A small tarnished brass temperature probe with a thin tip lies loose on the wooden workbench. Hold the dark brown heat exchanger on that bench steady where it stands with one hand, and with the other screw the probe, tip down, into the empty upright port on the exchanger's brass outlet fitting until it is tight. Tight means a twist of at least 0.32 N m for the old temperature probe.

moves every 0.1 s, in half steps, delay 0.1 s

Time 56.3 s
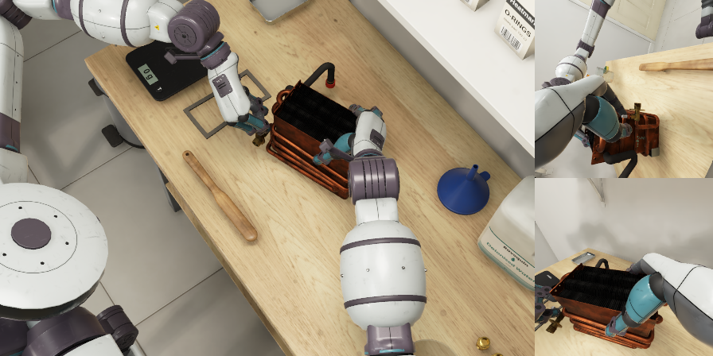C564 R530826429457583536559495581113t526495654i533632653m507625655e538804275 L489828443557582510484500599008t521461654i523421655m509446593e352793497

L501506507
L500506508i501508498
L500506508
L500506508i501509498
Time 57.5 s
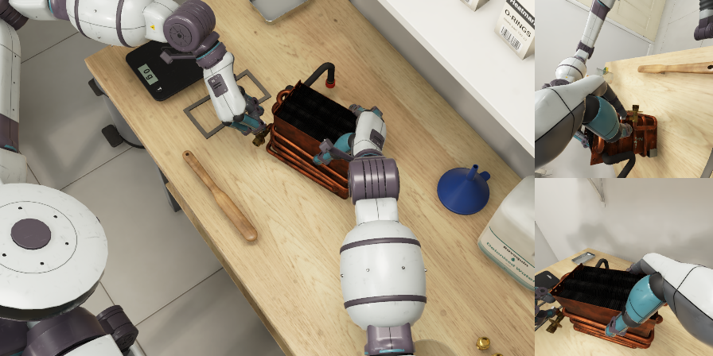C564 R530826429457583536559495581113t526495654i533632653m507625655e538804275 L487828443557582509484500599007t521461654i524422655m509446593e350794497

L506506513
L508506515
L509506516
L509506516
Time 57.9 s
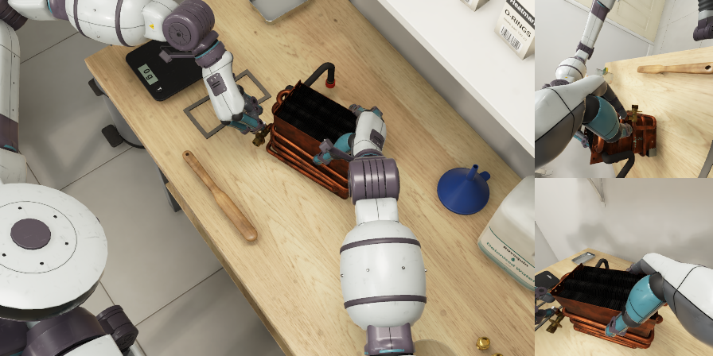C564 R530826429457583536559495581113t526495654i533632653m507625655e538804275 L486828443557582509484500599007t521461654i523423655m509446593e349794497

L509506516
L504506516
L498506513
L496506504i502512497
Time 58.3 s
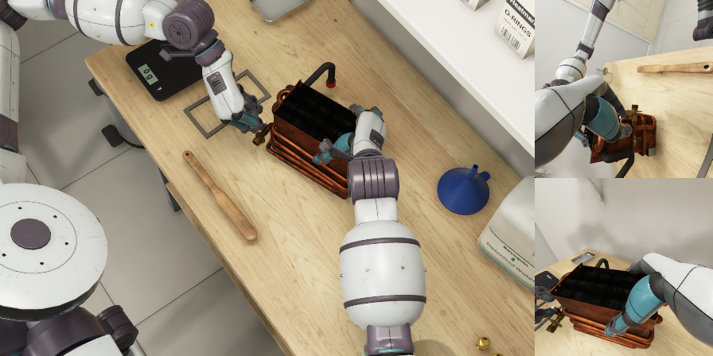C564 R530826429457583536559495581113t527495654i533632653m507625655e538804275 L486828444557582509484500599007t521461654i523422655m509446593e349794497

L499506493
L511506485i500503499
L524506481i499493502
L533506492i499491502
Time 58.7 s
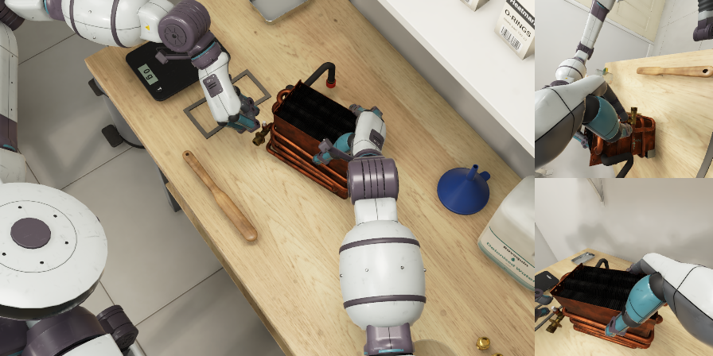C564 R530826429457583536559495581113t527495654i533632653m507625655e538804275 L485828442557582510484500599002t521461654i525433652m509446593e348794497

L534506502i499493502
L524506505
hold
hold
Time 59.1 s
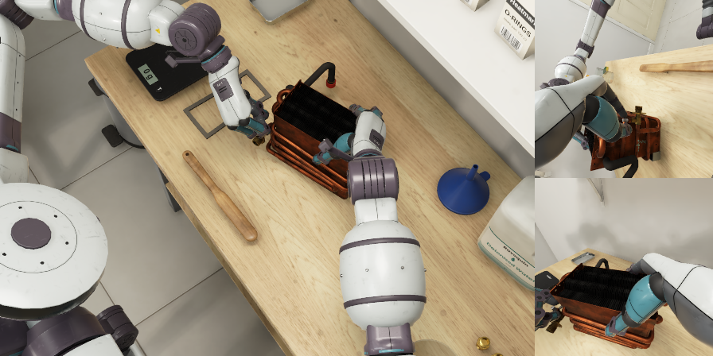C564 R530826429457583536559495581113t527495654i533632653m507625655e538804275 L489829441557582510484500599006t521461654i524424655m509446593e353793497

R498552504
L507504505
L511506509
L513508515
L508510517
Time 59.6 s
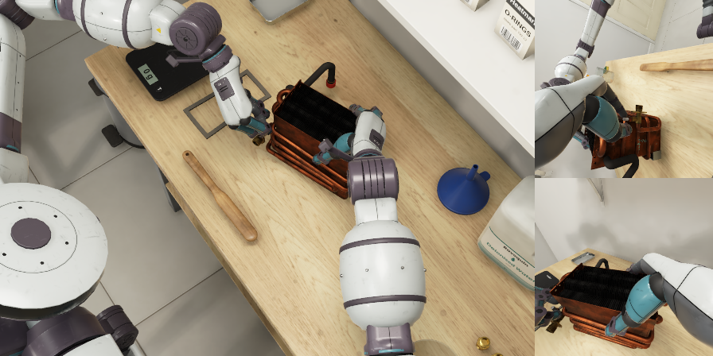C564 R530826429457583536559495581113t527495654i533632653m507625655e538804275 L490829441557582510484500599007t521461654i524423655m509446593e354793497

L502510520
L499510514
L497508508i501506498
L498508507i501507498
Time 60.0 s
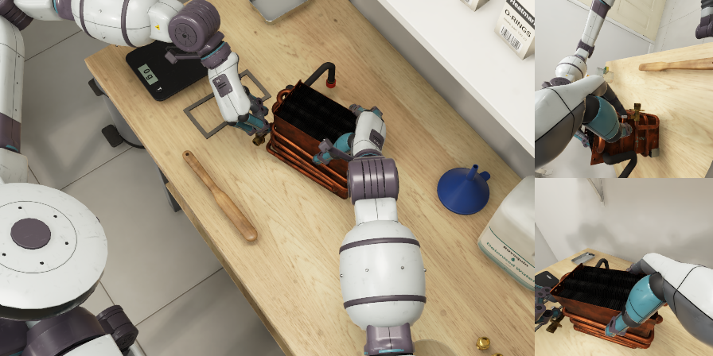C564 R530826429457583536559495581113t527495654i533632653m507625655e538804275 L489829443557582509484500599008t521461654i523420656m509446593e352794497

L495506507
L495506510i501507499
L497506514i501507498
L502506517i501508498e493496498
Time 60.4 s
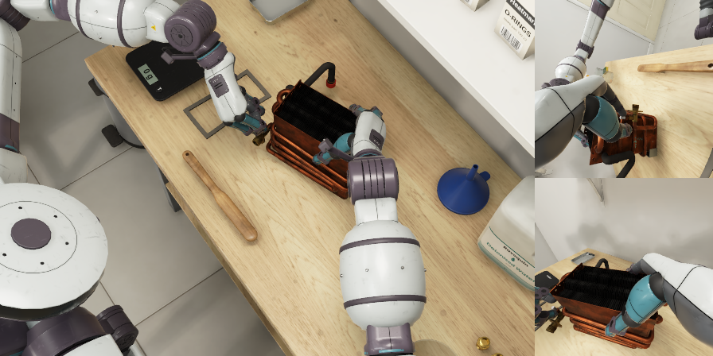C564 R530826429457583536559495581113t527495654i533632653m507625655e538804275 L487829443557582509484500599008t521461654i523419656m509446593e350795497

L503506519i501509498
L501506516i501510498
L495508513i502512498
L496508504i502512497
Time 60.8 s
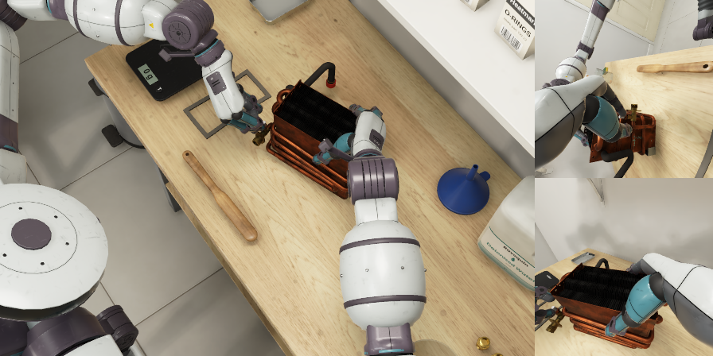C564 R530826429457583536559495581113t527495654i533632653m507625655e538804275 L485829444557582509484500599008t521461654i523420656m509446593e349794497

L499508493
L511508485i501509497
L524506481i499497501
L532504490i499493502
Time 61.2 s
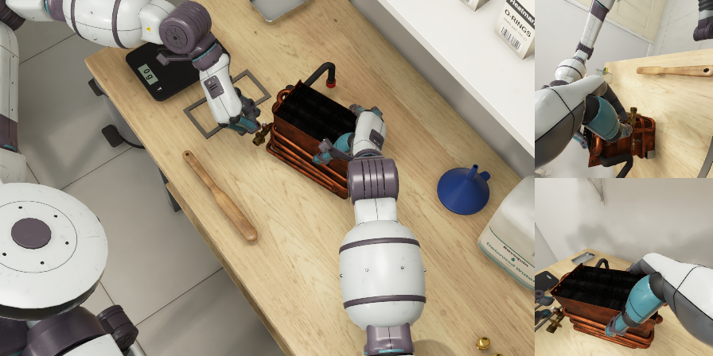C564 R530826429457583536559495581113t527495654i533632653m507625655e538804275 L485829442557582510484500599003t521461654i525431653m509446593e348794497

L531506501i499493502
L526506511
L519506515
L510504517
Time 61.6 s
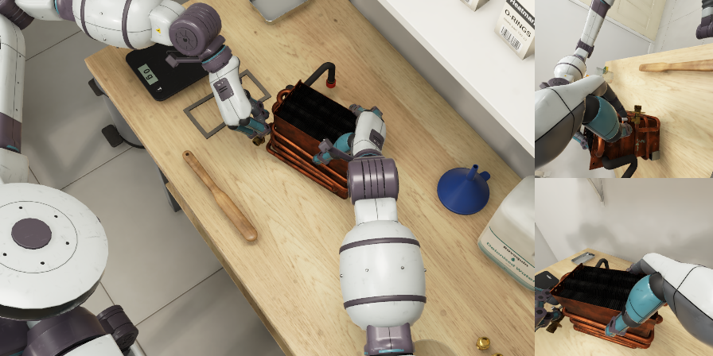C564 R530826429457583536559495581113t527495654i533632653m507625655e538804275 L489829441557582509484500599006t521461654i524423655m509446593e353793497

L506508519
L501508516
L498508510i500505499
L498508507i500506499
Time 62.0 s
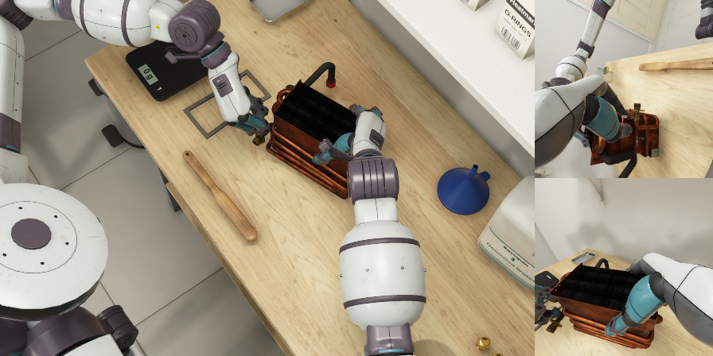C564 R530826429457583536559495581113t527495654i533632653m507625655e538804275 L489829443557582509484500599008t521461654i523420656m509446593e352794497

L495506507
L495506510i501506499
L497506514i501507498
L501506516i501508498
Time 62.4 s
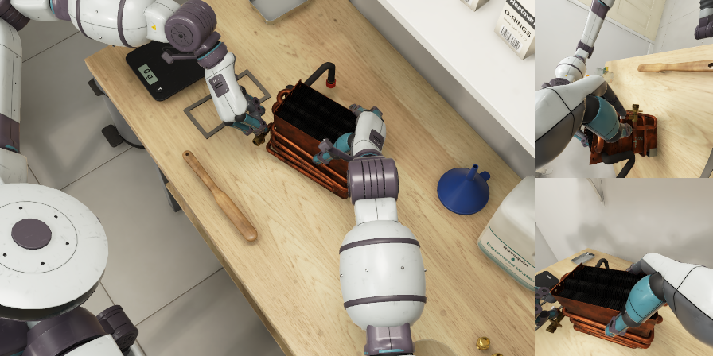C564 R530826429457583536559495581113t527495654i533632653m507625655e538804275 L487829443557582509484500599009t521461654i523419656m509446593e350795497

L502506517i501510498
L499506517i501511497
L495506513i502512497
L494506503i502513497e487496498
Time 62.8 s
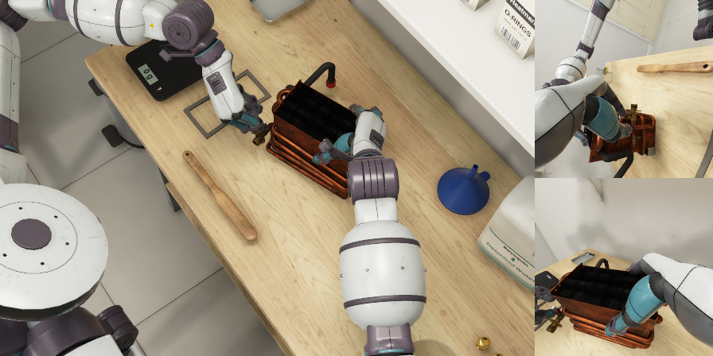C564 R530826429457583536559495581113t527495654i533632653m507625655e538804275 L485829445557582509484500599008t521461654i523419656m509446593e349795497

L499506493i502512497e494488497
L512506486e507488499
L523506484i499497501
L529506490i499493502
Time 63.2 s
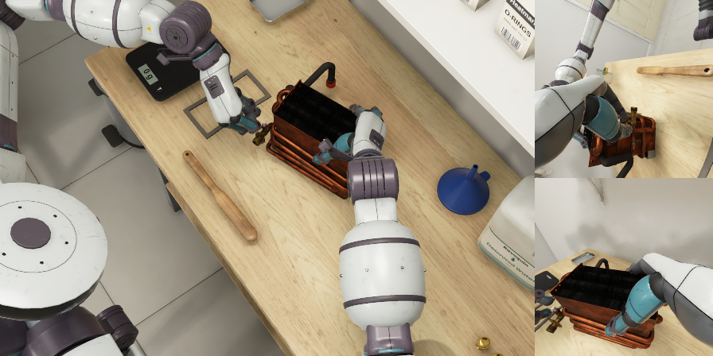C564 R530826429457583536559495581113t527495654i533632653m507625655e538804275 L485829442557582510484500599003t521461654i525431653m509446593e348794496

L530506500i499493502
L522504504
hold
Li500499500
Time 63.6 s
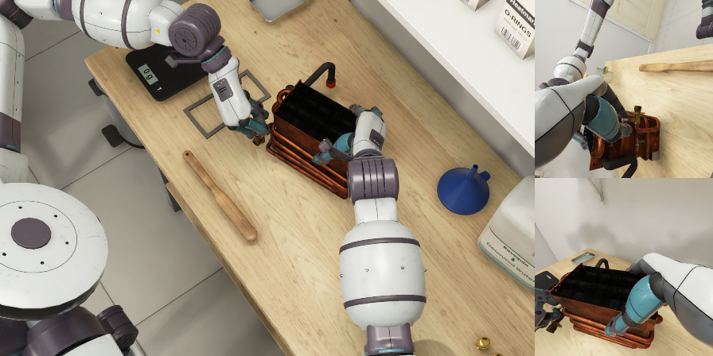C564 R530826429457583536559495581113t527495654i533632653m507625655e538804275 L489829441557582510484500599006t521461654i524424655m509446593e353793497

hold
L507506505
L511506509
L515506513
L509506516
L503508519
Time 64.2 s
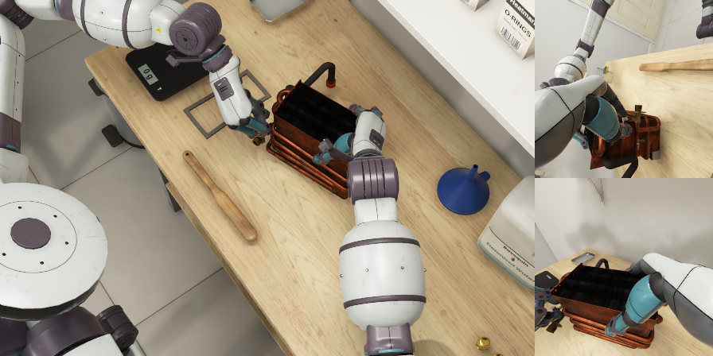C564 R530826429457583536559495581113t527495654i533632653m507625655e538804275 L490829441557582509484500599007t521461654i524422655m509446593e353793497

L499510514
L498510510i500505499
L498508507i500505499
L495506507
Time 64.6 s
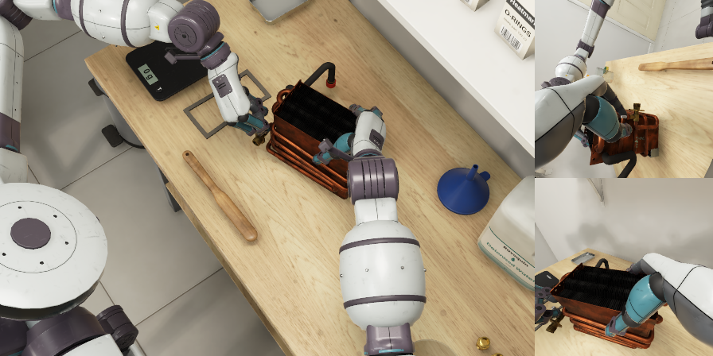C564 R530826429457583536559495581113t527495654i533632653m507625655e538804275 L489829443557582509484500599008t521461654i523420655m509446593e352794497

L495506510i501506499
L497506514i501507499
L499508517
L502508517i501509498
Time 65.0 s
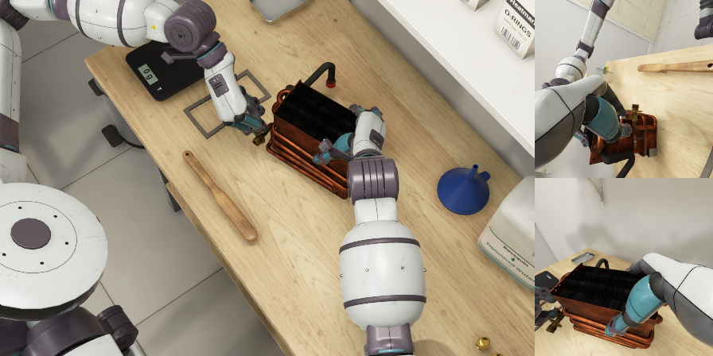C564 R530826429457583536559495581113t527495654i533632653m507625655e538804275 L487829444557582509484500599009t521461654i523419656m509446593e350794497

L499508517i501511497
L495508513i502512497
L496508504i502512497
L500506492i502512497
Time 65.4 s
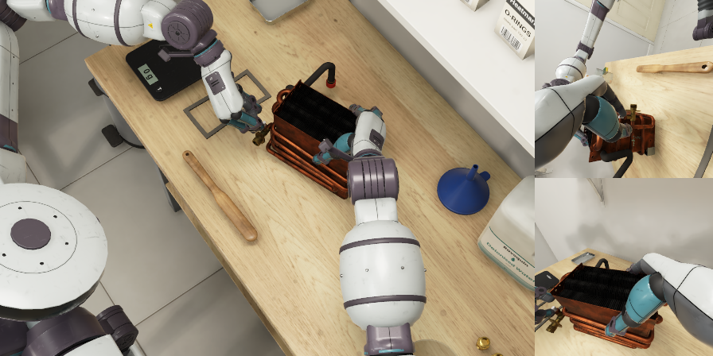C564 R530826429457583536559495581113t527495654i533632653m507625655e538804275 L485829445557582509484500599008t521461654i523420656m509446593e348795497

L512506486
L523506484i500499500
L530506492i499493502
L531504499i499493502
